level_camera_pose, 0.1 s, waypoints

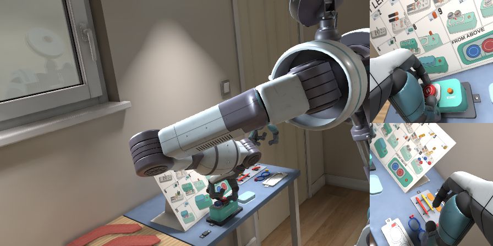R 310 560 1582, 0 100 0, -97 0 23, 21, tips 24 29 133, 25 86 135, 9 54 92. L 65 674 1291, -3 100 0, 93 3 -36, 14, tips 24 -34 133, 26 -82 135, 9 -54 92. Base. Camera 740, -3 24 97, 99 14 0
R578640645500600500403500523021t500500500i500500500m500500500 L516668573497600500593503464014t500500500i500500500m500500500 B500500500

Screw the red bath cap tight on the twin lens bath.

R577640645500600500403500523020t500499500 L516668573497600500548501412000t500493498i501509497m500500494
